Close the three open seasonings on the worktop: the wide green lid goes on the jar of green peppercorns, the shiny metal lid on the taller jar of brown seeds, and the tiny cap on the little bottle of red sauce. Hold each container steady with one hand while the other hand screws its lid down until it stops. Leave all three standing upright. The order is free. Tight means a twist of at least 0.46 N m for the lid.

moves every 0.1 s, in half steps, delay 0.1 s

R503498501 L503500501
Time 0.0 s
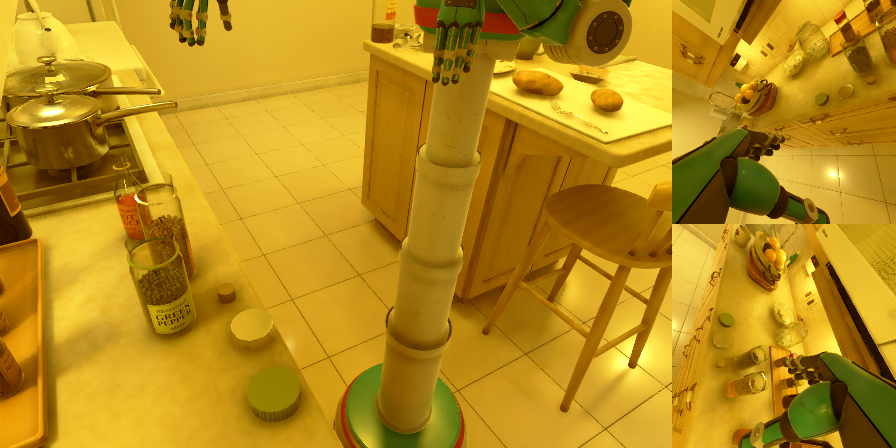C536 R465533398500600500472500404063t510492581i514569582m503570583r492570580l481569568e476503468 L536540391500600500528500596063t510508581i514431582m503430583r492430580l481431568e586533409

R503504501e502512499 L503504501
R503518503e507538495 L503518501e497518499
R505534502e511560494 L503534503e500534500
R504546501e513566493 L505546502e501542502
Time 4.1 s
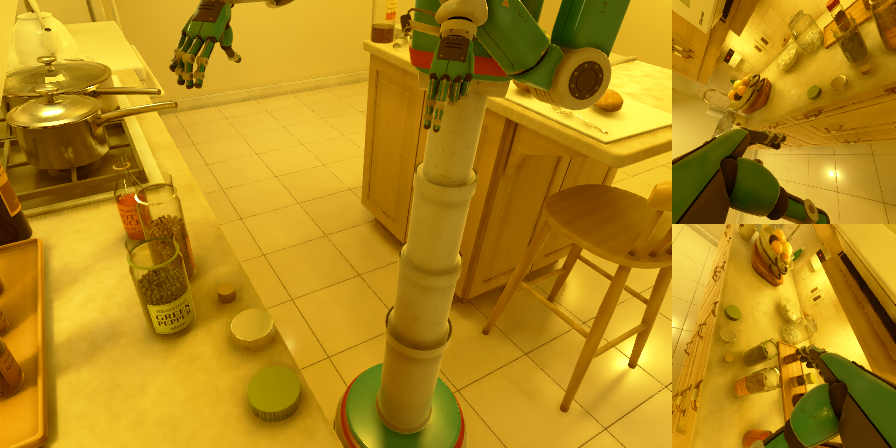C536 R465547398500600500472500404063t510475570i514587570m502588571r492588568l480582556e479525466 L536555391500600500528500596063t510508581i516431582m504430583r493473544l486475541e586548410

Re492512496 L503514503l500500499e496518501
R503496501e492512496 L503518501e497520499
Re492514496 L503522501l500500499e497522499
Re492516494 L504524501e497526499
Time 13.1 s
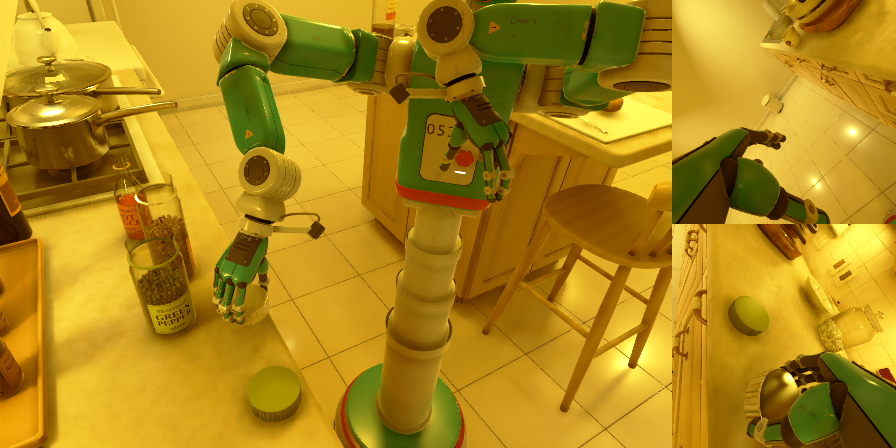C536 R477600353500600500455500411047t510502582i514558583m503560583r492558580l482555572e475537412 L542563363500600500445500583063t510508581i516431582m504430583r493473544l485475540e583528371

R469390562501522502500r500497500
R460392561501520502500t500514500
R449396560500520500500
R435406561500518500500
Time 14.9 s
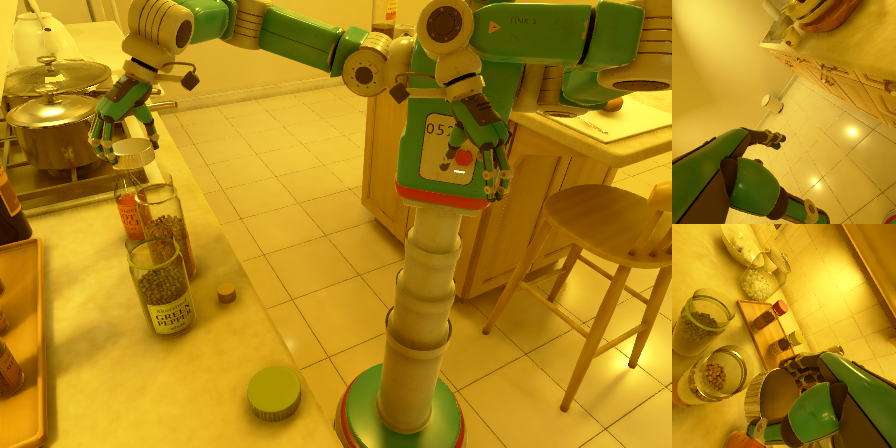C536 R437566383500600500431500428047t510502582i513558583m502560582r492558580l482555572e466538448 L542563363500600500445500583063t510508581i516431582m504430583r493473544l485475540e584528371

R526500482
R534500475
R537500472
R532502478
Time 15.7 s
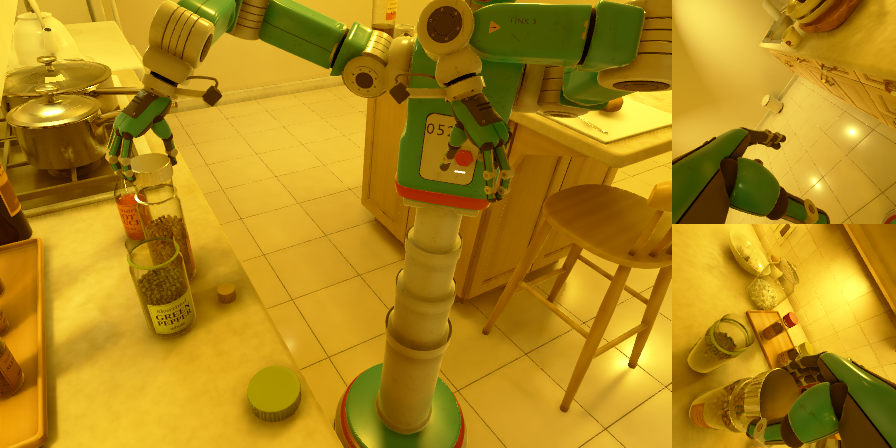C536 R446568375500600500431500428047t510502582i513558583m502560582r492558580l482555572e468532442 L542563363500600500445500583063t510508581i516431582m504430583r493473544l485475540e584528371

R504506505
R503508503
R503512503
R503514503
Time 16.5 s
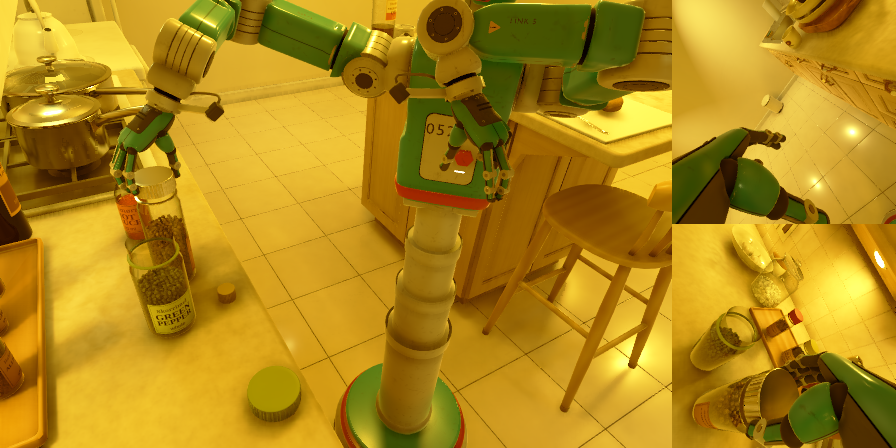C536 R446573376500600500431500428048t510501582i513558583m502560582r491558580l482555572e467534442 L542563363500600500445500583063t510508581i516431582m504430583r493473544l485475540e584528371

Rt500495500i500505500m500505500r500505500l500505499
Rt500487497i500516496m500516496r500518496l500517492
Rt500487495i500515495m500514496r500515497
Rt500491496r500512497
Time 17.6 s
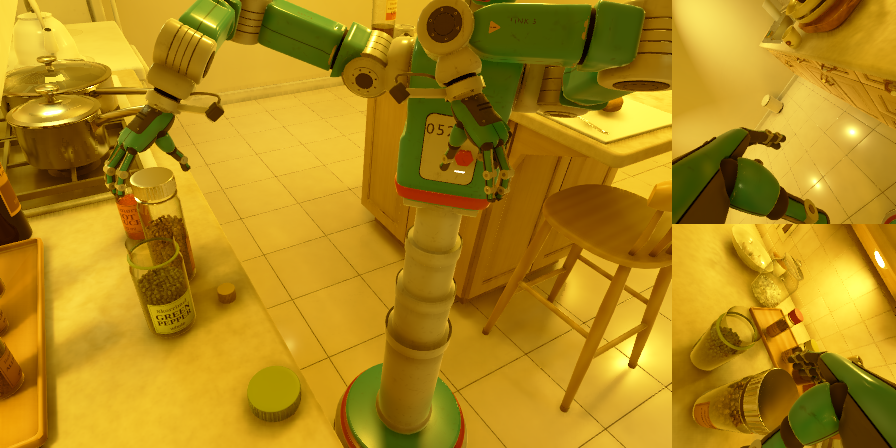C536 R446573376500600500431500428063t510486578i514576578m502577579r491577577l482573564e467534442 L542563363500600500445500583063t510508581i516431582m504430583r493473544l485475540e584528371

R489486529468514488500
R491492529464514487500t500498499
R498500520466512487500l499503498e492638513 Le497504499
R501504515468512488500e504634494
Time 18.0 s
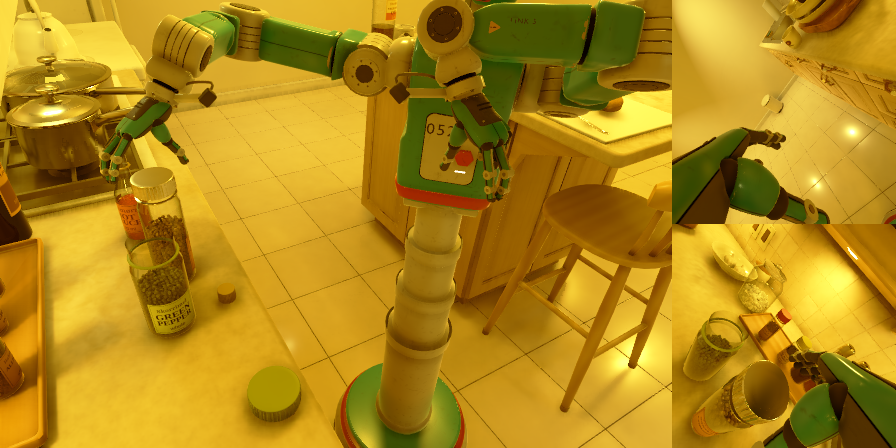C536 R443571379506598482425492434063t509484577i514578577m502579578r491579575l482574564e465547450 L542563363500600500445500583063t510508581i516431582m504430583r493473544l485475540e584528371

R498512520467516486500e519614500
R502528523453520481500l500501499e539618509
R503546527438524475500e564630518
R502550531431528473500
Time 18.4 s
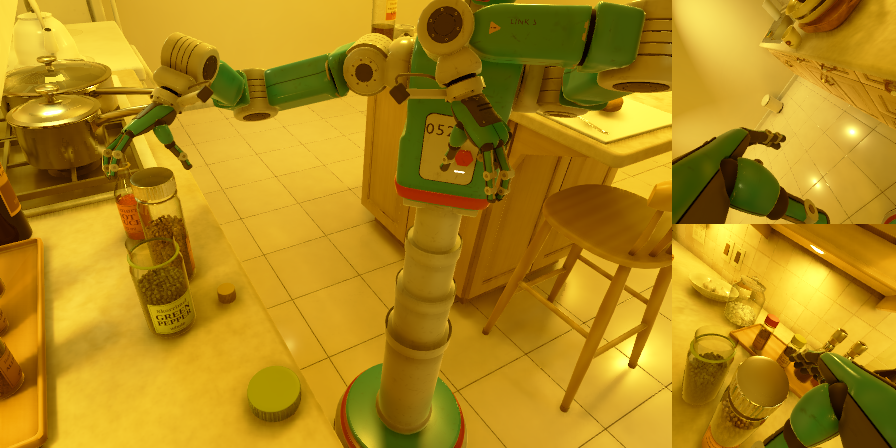C536 R443574381513588455417484446063t510483577i514578577m502579578r491579575l481576562e469575450 L542563363500600501445500583063t510508581i516431582m504430583r493473544l485475540e584528371

R503546527431530472500
R502540512431530472500
R505536496431528473500
R509538478438526475500
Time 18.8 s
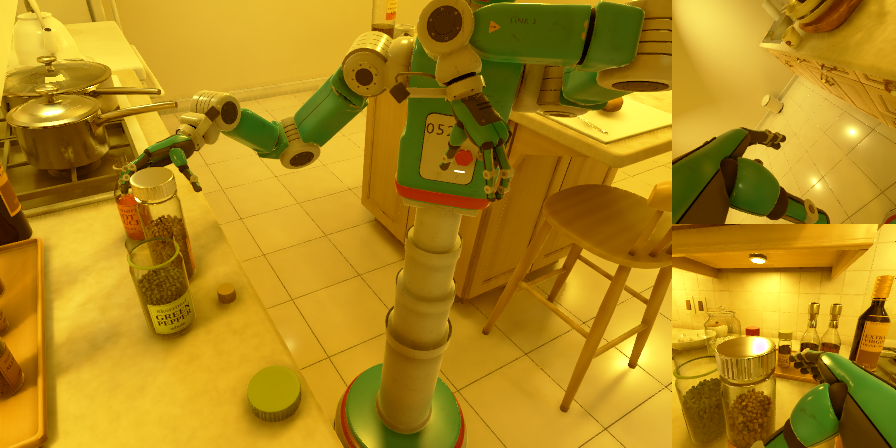C536 R443583385513552415405481474063t510483577i514578577m502579578r491579575l482576562e487598452 L542563363500600500445500583063t510508581i516431582m504430583r493473544l485475540e584528371

R513542466445524477500
R515540463454518482500e555524457
R514534467464514487500e534512475
R509520482480508492500
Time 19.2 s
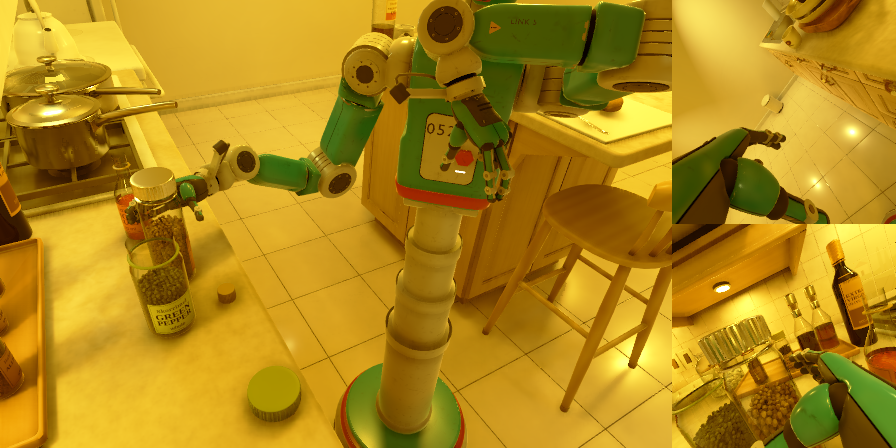C536 R445591378502512401400491497063t510483577i514578577m502579578r491579575l482576562e503606443 L542563363500600500445500583063t510508581i516431582m504430583r493473544l485475540e584528371

hold
R503498501
hold
hold
hold
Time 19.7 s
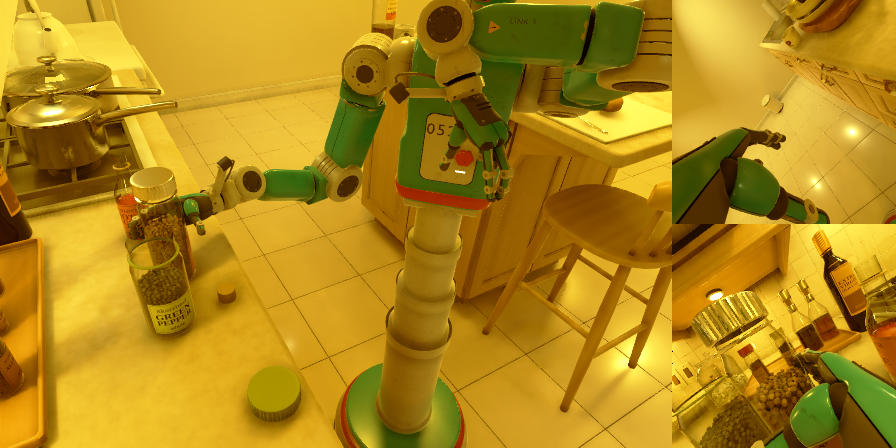C536 R445593376499503400400495501063t510483577i514578577m502579578r491579575l482576562e505607442 L542563363500600500445500583063t510508581i516431582m504430583r493473544l485475540e583528371

hold
R503496501
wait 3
R501500496
R499500490
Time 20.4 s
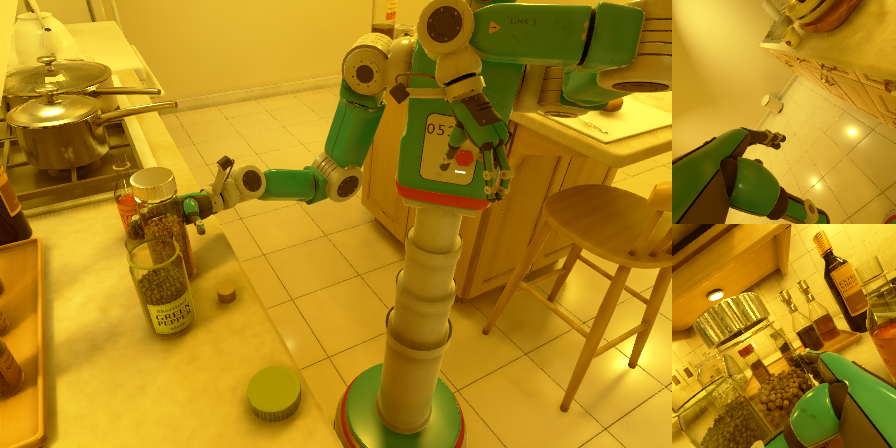C536 R445593376499503400400495501063t510483577i514578577m502579578r491579575l482576562e505607442 L542563363500600500445500583063t510508581i516431582m504430583r493473544l485475540e583528371

R498498488
R499498492
hold
hold
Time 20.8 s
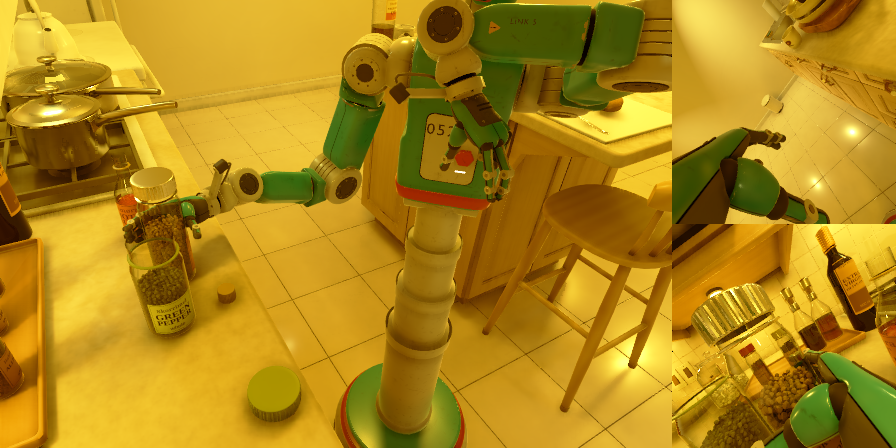C536 R444593373499503400400495501063t510483577i514578577m502579578r491579575l482576562e504607439 L542563363500600500445500583063t510508581i516431582m504430583r493473544l485475540e583528371

R503498501t500503501i500496503m501495503r500495503l500494504
Rt500505503l500490507
Ri500495503m500495503r500495503
Rt500500501i500493503m500495502r500495503
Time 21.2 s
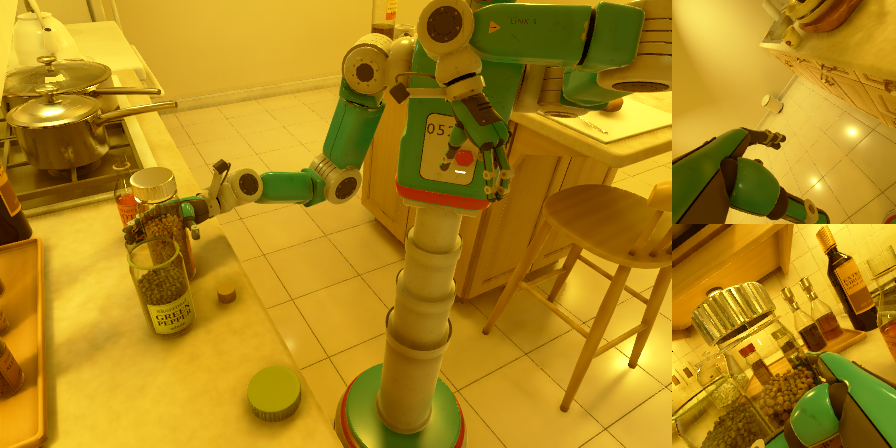C536 R444593373499503400400495501063t510485578i514576579m503575580r491576577l482570567e504607439 L542563363500600500445500583063t510508581i516431582m504430583r493473544l485475540e583528371

Rt500497498i500493503m500495502r500495502l500501500
Rm500495502r500495502
Rm500496501r500495501
Ri500502499m500494500r500494500
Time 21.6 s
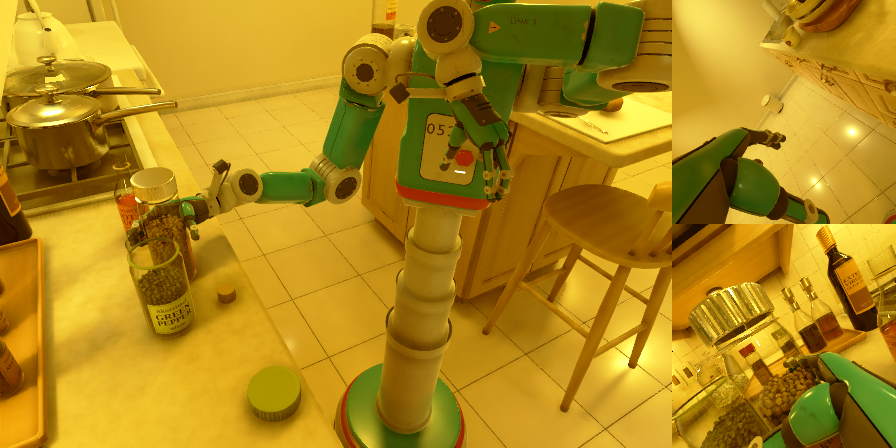C536 R444593373499503400400495501063t510485578i513569582m503569582r491570580l482567569e504607439 L542563363500600500445500583063t510508581i516431582m504430583r493473544l485475540e583528371

hold
Rm500495500r500496500
Ri500502500m500495501r500495500
Rt500499499m500495500r500495500
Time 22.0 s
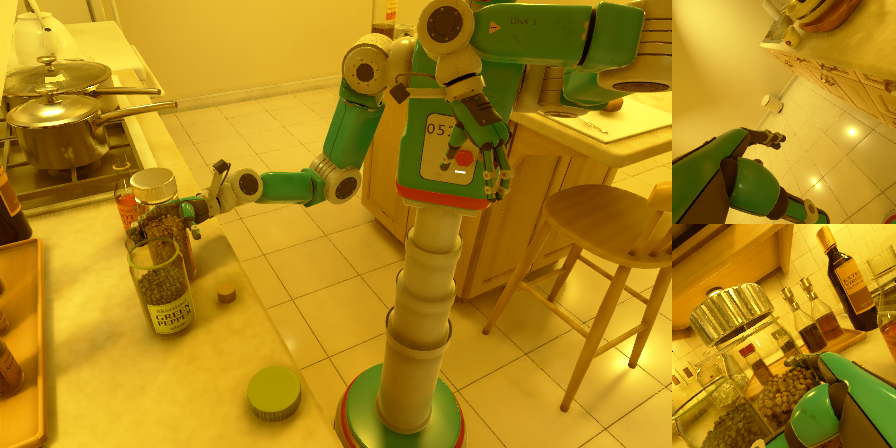C536 R444593373499503400400495501063t510483577i514570581m503563582r491564580l482567569e504607439 L542563363500600500445500583063t510508581i516431582m504430583r493473544l485475540e583528371

Rt500498499m500495500r500495500
Rt500497498m500495500r500495500
Rt500497498m500495500r500495500
Rm500495500r500495500
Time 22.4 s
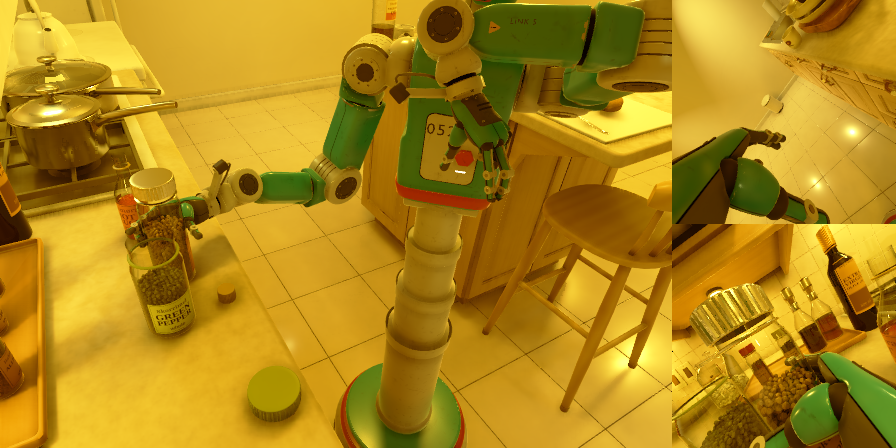C536 R444593373499503400400495501063t510481575i514572581m503557583r492557580l482567569e504607439 L542563363500600500445500583063t510508581i516431582m504430583r493473544l485475540e583528371

R504498501m500495500r501500500
Ri500498501m499500500r500502500l500499500
Rt500515507i500489503m500497499
Rt502531509i500480503m500491497r500499500l500498501
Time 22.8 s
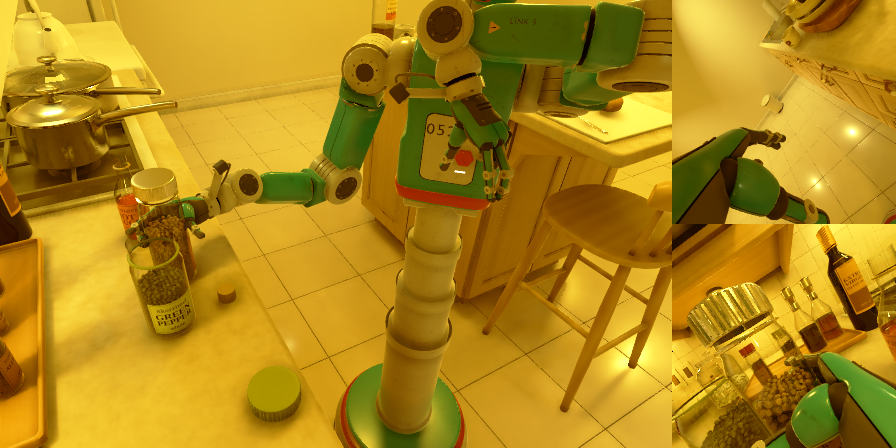C536 R445593373499503400400495501063t510479574i514571581m503554583r492556580l482566569e504607439 L542563363500600500445500583063t510508581i516431582m504430583r493473544l485475540e583528371

Rt503542507i500475502m501486496r500494500l500496502
Rm500484495r500495500l500494502
Rt502536498i500477497m501474491r500494499l500493502
Rt500541493i500474494m501474491r500494499
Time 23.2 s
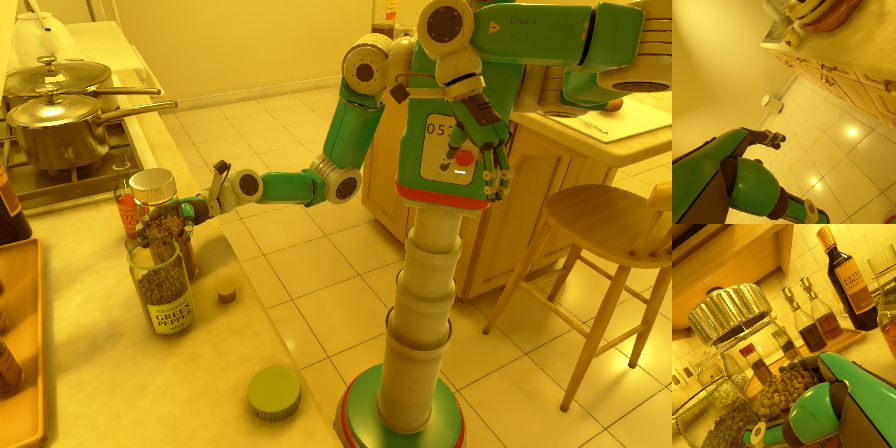C536 R445593373499503400400495501049t511497582i514560584m503552583r492554580l482562571e504607439 L542563363500600500445500583063t510508581i516431582m504430583r493473544l485475540e583528371

Ri500476495r500494499l499493502
Rt499539493i500481496m505475489r501493499l499493501
hold
hold
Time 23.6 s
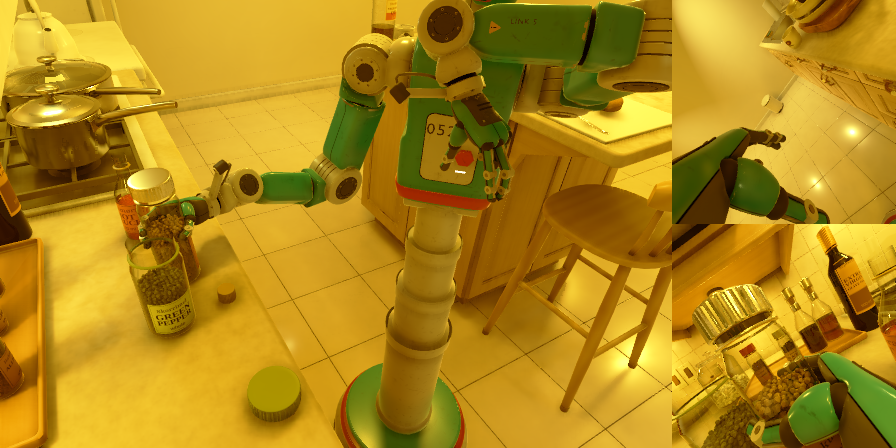C536 R445593373499503400400494501040t512501582i513553582m499549584r491552580l481557572e504607439 L542563363500600500445500583063t510508581i516431582m504430583r493473544l485475540e583528371

Rt497537493r501493499
hold
hold
R525484506500492500500 L500500500e497494503
R555470510500482500500e506500534 L499500498e496490506
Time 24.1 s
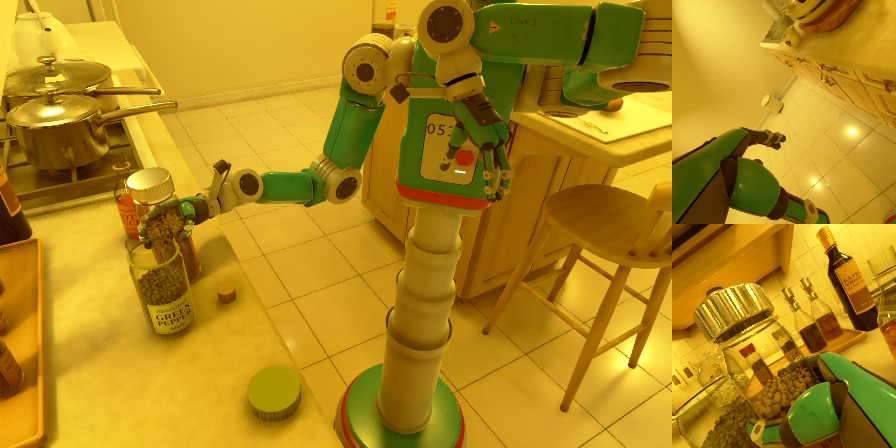C536 R445593373499504400400495501040t511501582i513553582m500550584r491552580l481555572e504607439 L542563363500600500445500583063t510508581i516431582m504430583r493473544l485475540e583528371

R585466512498474501500e504498558 L500498500
R606468511498468501500e502494567 L503498503
R618478505500466500500e512492557
R623486499500466500500e513492548
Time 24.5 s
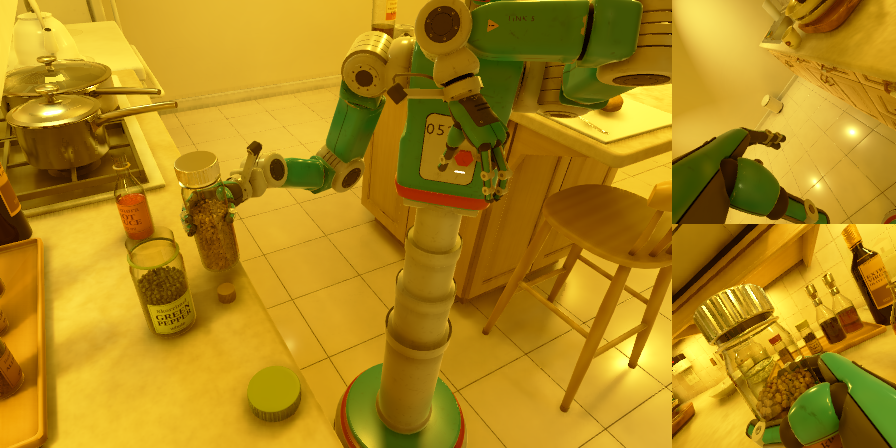C536 R464587375519503402402495481040t511501581i513553582m500550584r491552580l481556572e506607450 L541563363500600500445500583063t510508581i516431582m504430583r493473544l485475540e583527372

R623496493500466500500e513492538
R621502489500468500500e511496526
R621508483498468501500e520500510
R620512479498470501500m503475489r501494500e528506496
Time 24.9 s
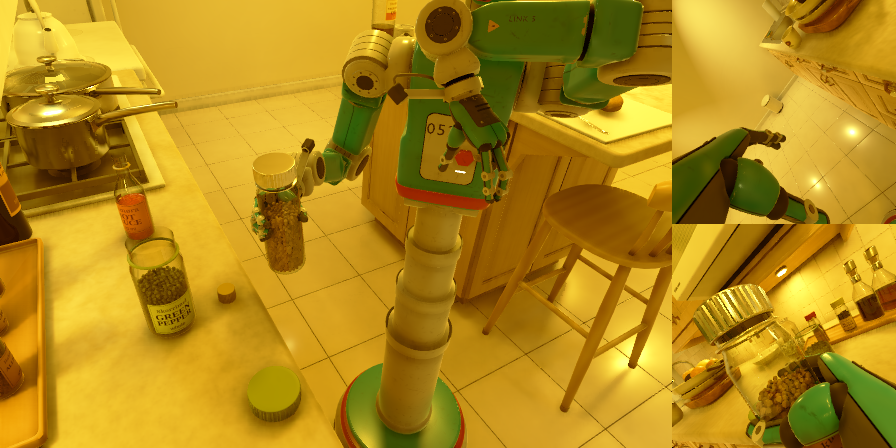C536 R489587372541503409409495459040t511501581i513553582m500550584r491552580l481556572e510605458 L541563362500600500445500583063t510508581i516431582m504430583r493473544l485475540e583527372

R618514475501470502500
R620518473501470502500
R619518471500470500500i499483498m499476490r501493499
R617516471500470500500
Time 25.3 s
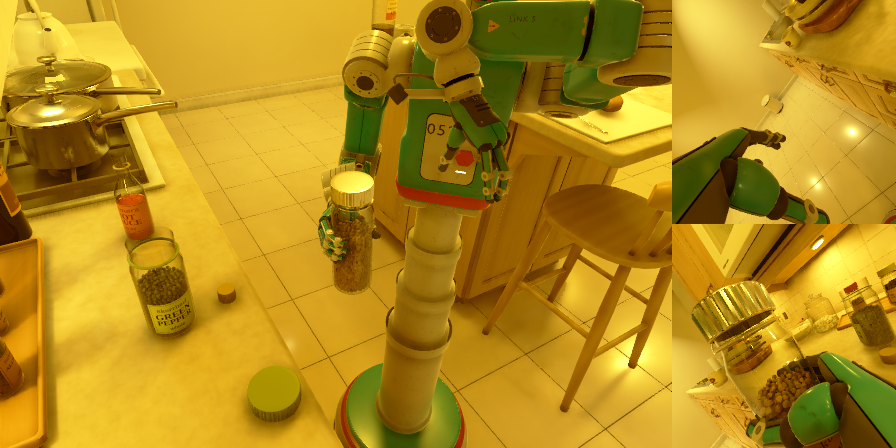C536 R514591367559503419419495441040t511501581i514553582m505550584r492552581l482556572e517606457 L541563362500600500445500583063t510508581i516431582m504430583r493473544l485475540e583527372

R613512473500468500500
R606508477498468501500
R588502484499472503500
R567498491501476502500
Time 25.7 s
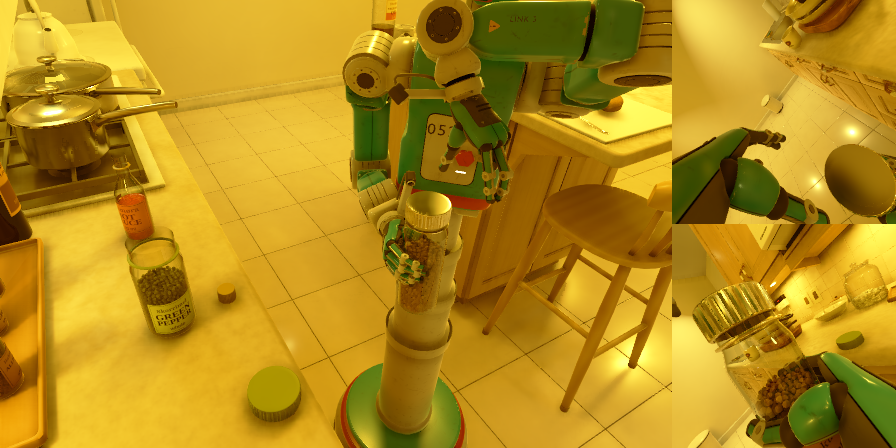C536 R537593361575502434434495425041t511502582i513554583m505550585r492552581l482556572e522608450 L542563362500600500445500583063t510508581i516431582m504430583r493473544l485475540e583527372

R539498497t499537493i500482497l501495500
hold
hold
hold
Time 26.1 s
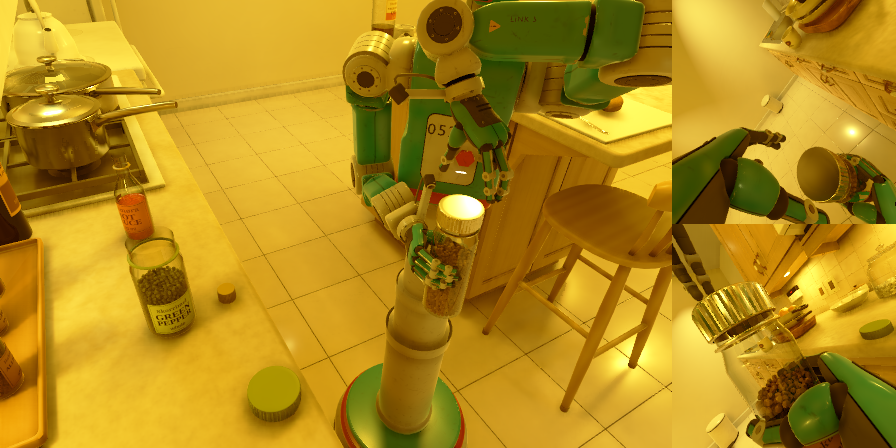C536 R544593360580503440440495420040t511502582i513554582m505550585r492552581l482556572e522608447 L542563362500600500445500583063t510508581i516431582m504430583r493473544l485475540e583527372

R501498502
hold
R501500502 L501498502
hold
R499498503
hold
Rt500537493i500483498m499477490l500494501
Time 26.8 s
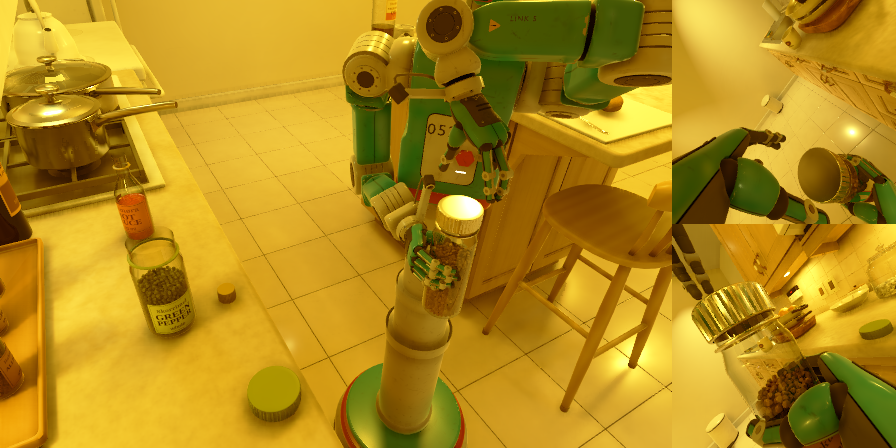C536 R544593360580503440440495420040t511502582i513554582m505550585r492552581l482556572e522608447 L541563362500600500445500583063t510508581i516431582m504430583r493473544l485475540e583527372

L499502503
L497518503e494502500
Ri501482497m504476489r501494499l501495500 L494536502e490500501
L497544503e490500501
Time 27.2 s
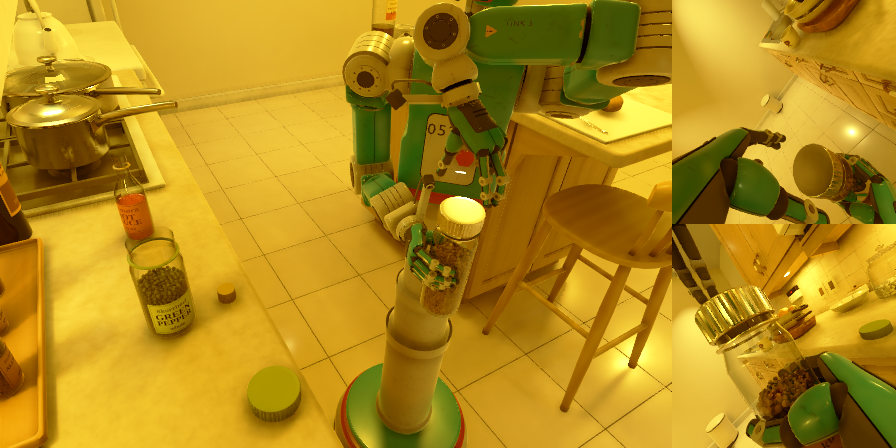C536 R544593360580503440440495420040t511502582i512554583m499549584r491552581l481555572e522608447 L541566362500600500445500583063t510508581i516431582m504430583r493473544l485475540e582527372

L499542503e492500501
Rm499477490l501494501 L501530502
L501518502
L501510504
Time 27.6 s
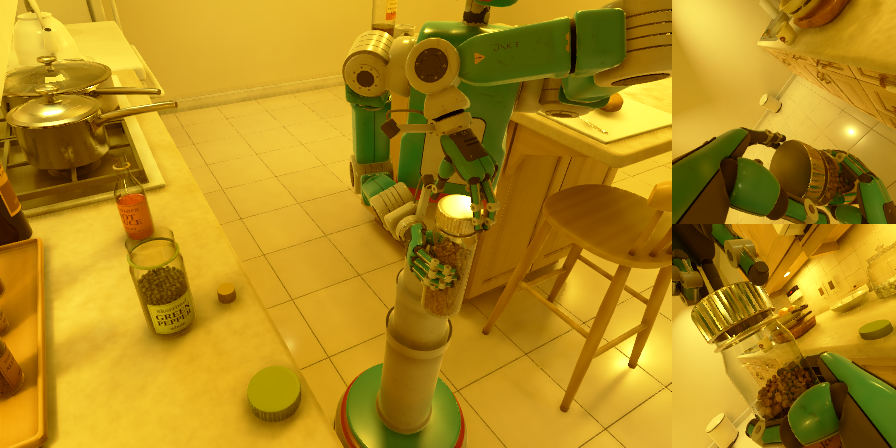C536 R544593360580503440440494420040t511502582i514554582m504550585r492552581l482555572e522608447 L540573362500600500445500583063t510508581i516431582m504430583r493473544l485475540e581527372

Rl501495501
hold
L503498501t500493501i500505501m500505500
Li500507501
Rl501496500 Lt500494500i500506500m500505500
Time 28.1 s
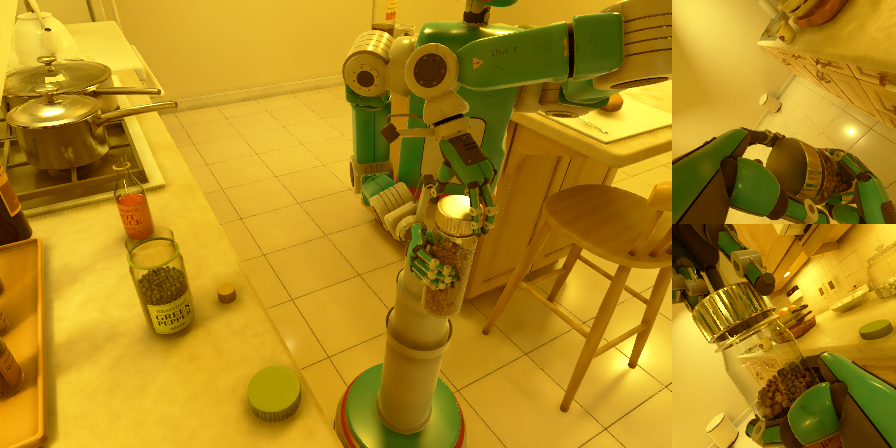C536 R544593360580503440440495420040t511502582i514554582m504550585r492552581l482556572e522608447 L540574362500600500445500583063t510506582i516432583m504431583r493473544l485475540e581527372

Lt500496500i500504500m500505500
Lt500495500i500504500m500505500
Rl501495501 Lt500495500i500505500m500505500
Lt500499500i500499500m501500500
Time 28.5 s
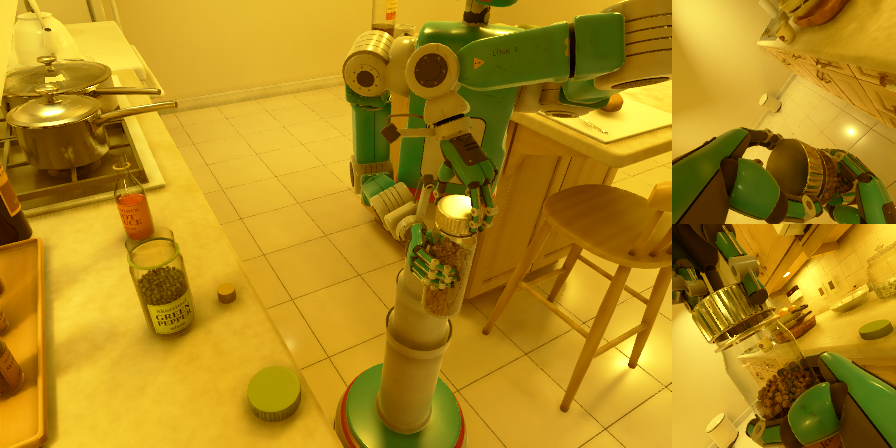C536 R544593360580503440440494420040t511502582i514554582m504550585r492552581l483556572e522608447 L541574362500600500445500583050t510499582i516439583m504438583r493473544l485475540e581527372

Lt501482499i499508500m500508499r500500499l501499499
Lt502464492i499517499m500517497r500500498l501500498
Lt504455483i498525497m499524494l501500498
Lr500500498
Lt505456481i498526495m500525493r500500498l500500498
hold
Lr500500498
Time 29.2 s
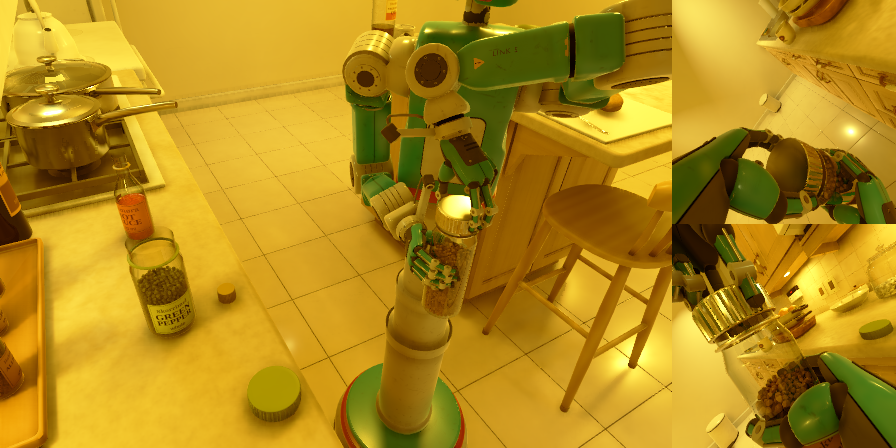C536 R544593360580503440440495420040t511502582i514554582m504550585r492552581l482556572e522608447 L540574362500600501445499583046t510495582i515440583m503440582r494473541l486474537e581527372

Lt505456481l500500498
hold
Lr500500498
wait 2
L501498502499526498500
L501498502500554500500
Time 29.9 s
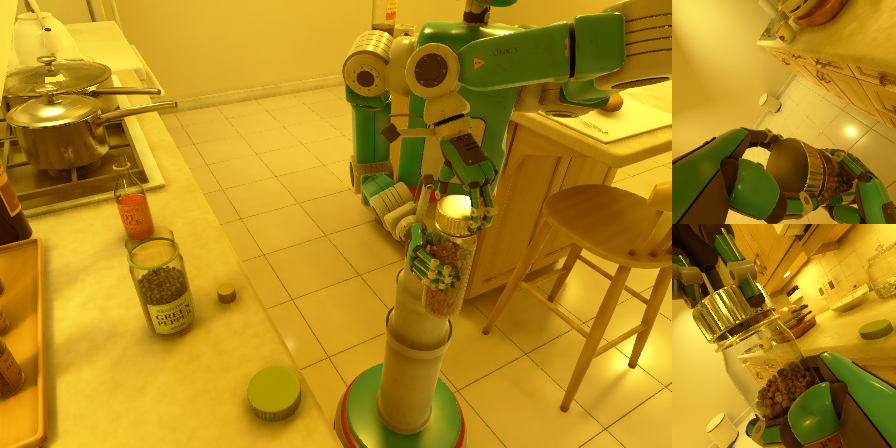C536 R544593360580503440440495420040t511502582i514554582m504550585r492552581l482556572e522608447 L540574362500600501446500584046t510496582i516440583m503440582r494473538l486474534e581527372

L501500504498578501500
L501500504498594501500
L501500502500602500500e575510495
L503498501500604500500
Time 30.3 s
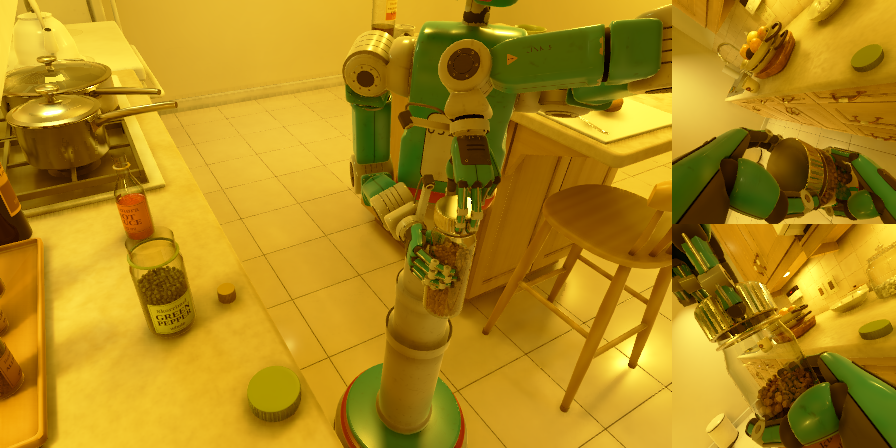C536 R544593360580503440440495420040t511502582i513554582m504550585r492552581l482556572e522608447 L540575362500600500503500600046t511496582i515441583m502440583r494473538l486474534e590528370

L501498502498606501500
L501500502498606501500t502455481m501523494r500499500l500499500
L501500502498604501500
L499500503498604501500
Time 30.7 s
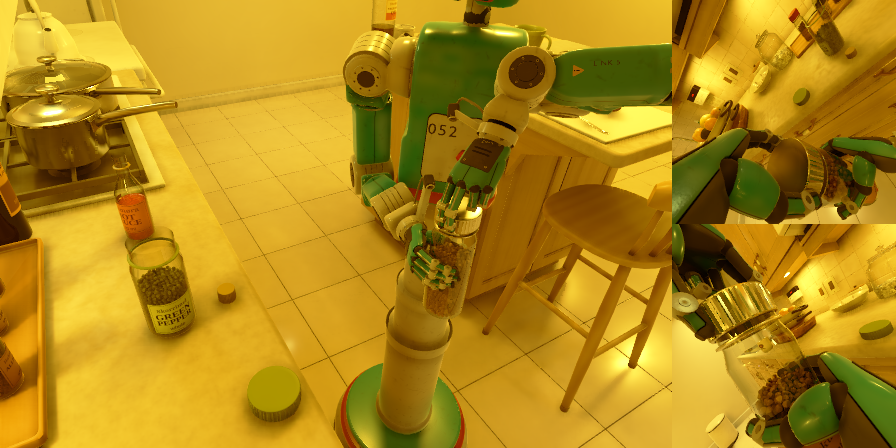C536 R544593360580503440440494420040t511502582i514554582m504550585r492552581l482556572e522608447 L541575362500600501572499570046t512497582i515441583m502441583r494473538l486474534e606534370

L498498501498604501500
L498498501498606501500t501454481i499525496r500499499l500499499
L497500503500606500500
L497500503501606502500
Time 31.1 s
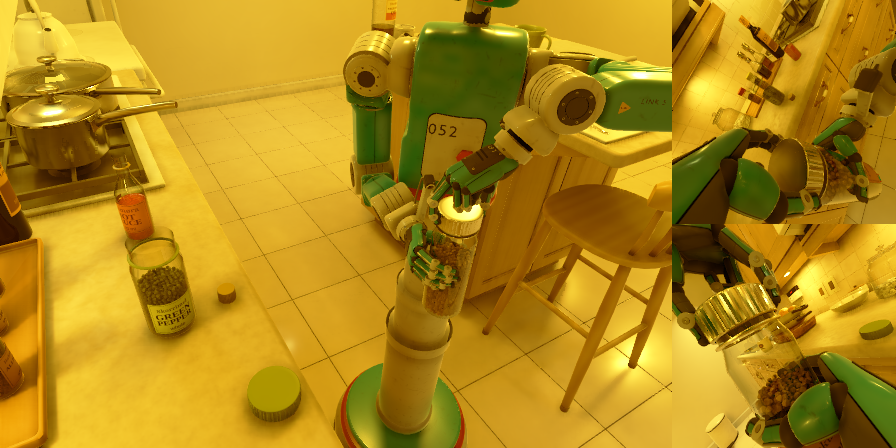C536 R544593360580503440440494420040t512502582i514554582m504550585r492552581l482556572e522608447 L541575362501600499600499502046t511497582i516441583m503441583r494472537l486473534e611541370

L497500503501606502500e453524481
Rl502496500 L498500505500606500500
L498498505502606499500
L498498507502600499500
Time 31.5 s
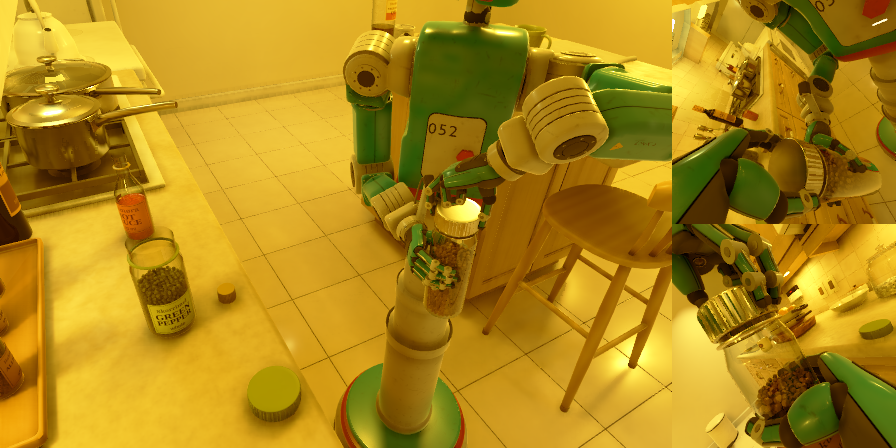C536 R544593360580503440440495420040t512502582i513554582m504550585r492552581l483556572e522608447 L541575362500600499574500433046t512496582i516440583m503441583r494472537l486473533e603546366

R501498502500498500500 L498500507502566499500
L498500507500528500500t493456480i499526495m503523492
R501498504
hold
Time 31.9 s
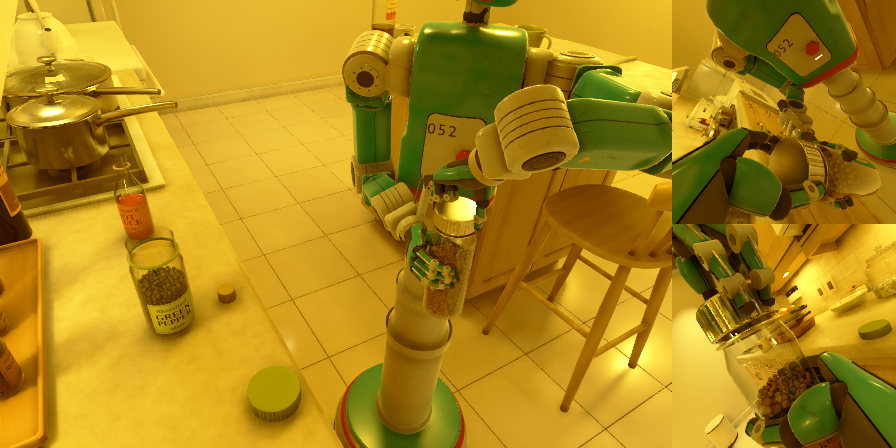C536 R544593360580503439440495420040t512502582i513554582m504550585r492552581l483556572e523608447 L540575362500600500544500410043t521495582i514441583m501442583r494472537l486473533e593548365

L501498504t492461486i500520498m503518495
R501498502500496500500 Lt496487499i500507500m501506499
Lt500501500i500499500m500499500
Lt499503500i500497500m499497500
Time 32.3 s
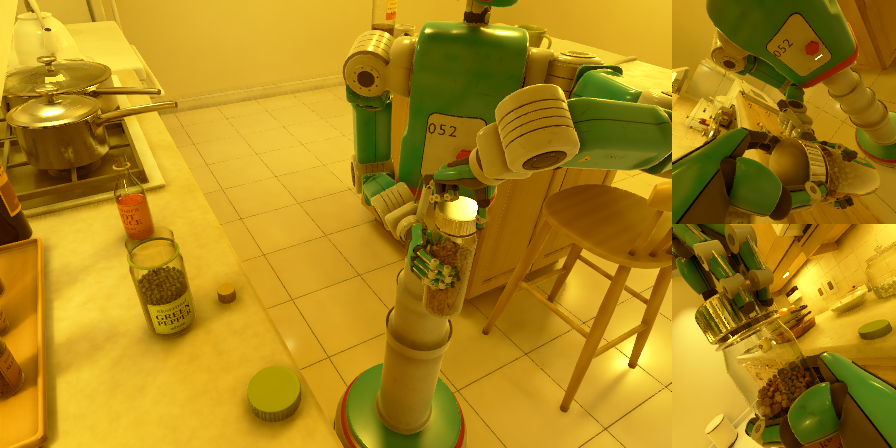C536 R544593360580503440440495420040t512502582i514554582m504550585r492552581l483556572e523608447 L541575362499600500544500410045t522496582i514440583m501442583r494472537l486473533e593548365

R501498502501496502500 Lt498505500i500495500m500495500
Lt493514499i501493500m501488500r500501503l500501502
Lt491514498i501493500m503490500r500501502
Lt491507499m503494500r500501504l500501504
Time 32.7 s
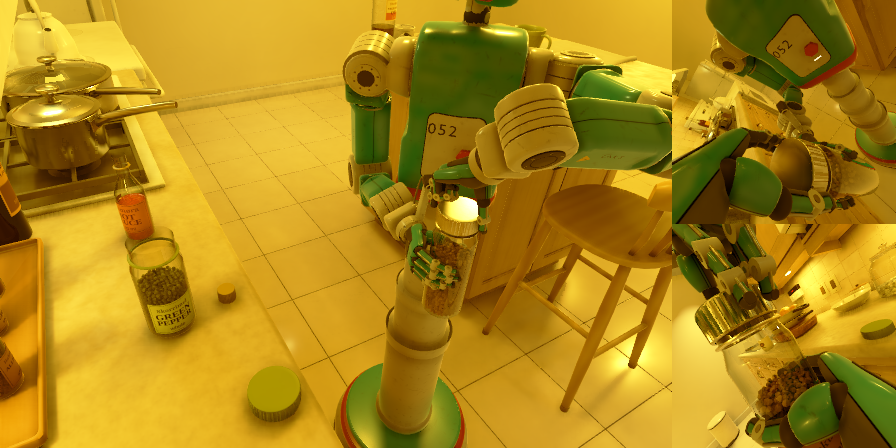C536 R544593360581504441441494419040t511502582i514554582m504550585r492552581l483556572e521608447 L541575362500600500543500410063t518506581i515433583m501433583r494472538l485473534e593548365

Ri500483498l501495501 Lt494500500m502499500r500501503l500500502
R499498503500502500500 Lt497497501r500501504l501500503
hold
hold
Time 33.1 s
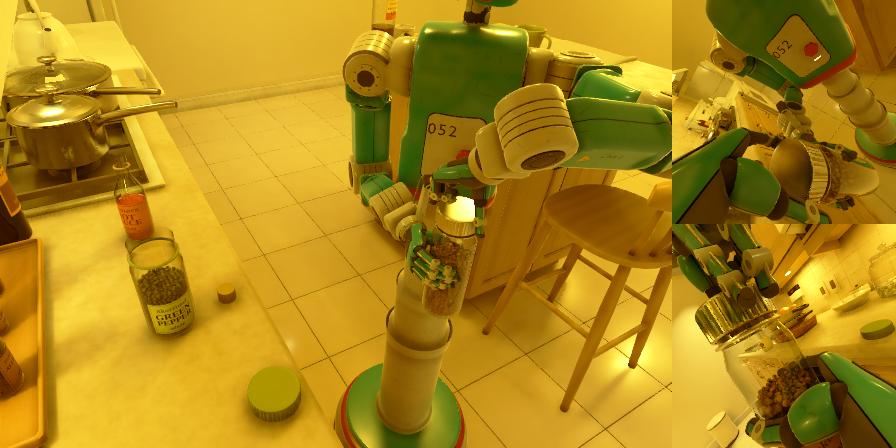C536 R544593360580504441441495420040t511502582i514554583m504550585r492552581l483556572e521608447 L541575362500600500543500410063t511509581i515432583m504430583r494474543l486474538e593548365

hold
L501498502t499500500
L501494502l500500501
L499478504
L499464504500496500500
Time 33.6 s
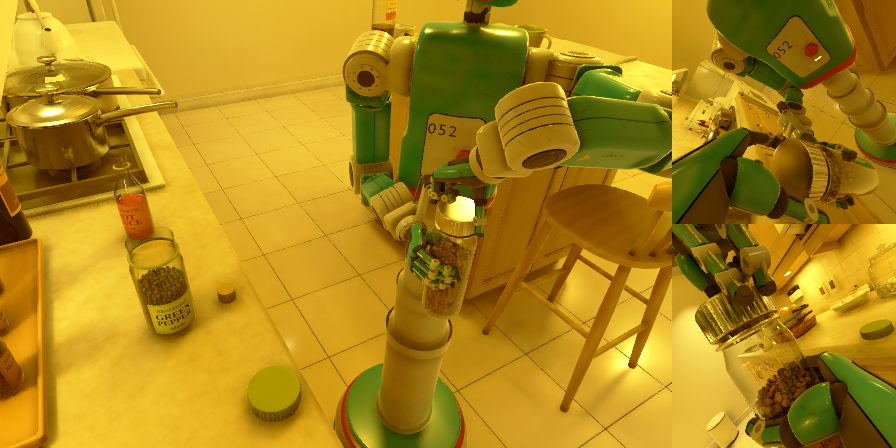C536 R544593360580504441441495420040t511502582i514554583m504550585r492552581l483556572e522608447 L541574362500600500543500410063t510508581i515432583m504430583r494474543l486474539e593548365

L501460504500476500500e510472505
L501464504500450500500e527474505
L501476502500428500500e545486507
L501490502500412500500e553486511
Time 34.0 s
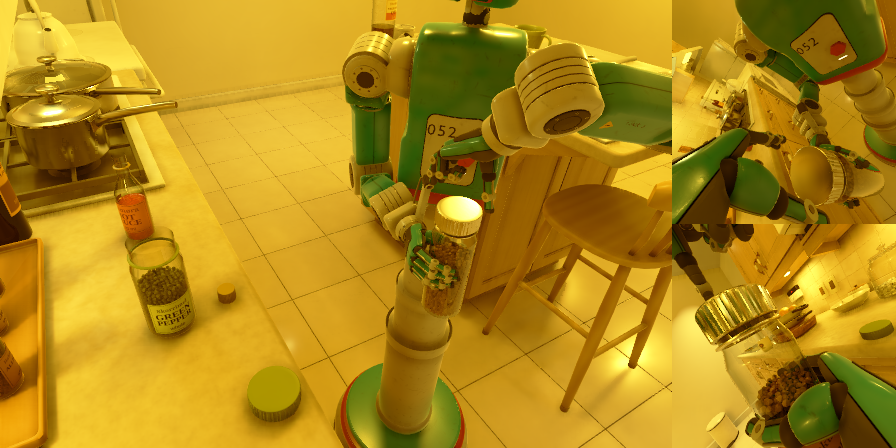C536 R544593360580504441441495420040t511502582i514554583m504550585r492552581l483556572e522609447 L540566362500600500564500423063t510508581i515432583m504430583r494474543l486474540e596543365

L503498503500406500500
R501498502 L501498504500404500500
L499492503500404500500
R498498501 L500488500504406501500
